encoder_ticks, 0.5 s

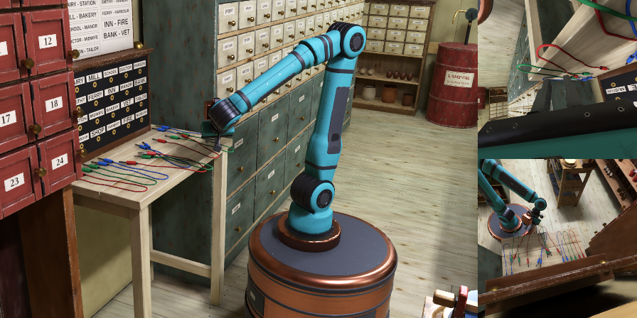R joints -56 -13 131 -47 84 121, 402 217 68, 49 -59 -65, 77 64 -1, 23. Camera -354 1794 678, 35 -86 -36, -92 -39 4
1408,1901,3536,1509,3002,3425,23

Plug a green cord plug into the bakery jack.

1483,1837,3570,1387,2607,3080,23
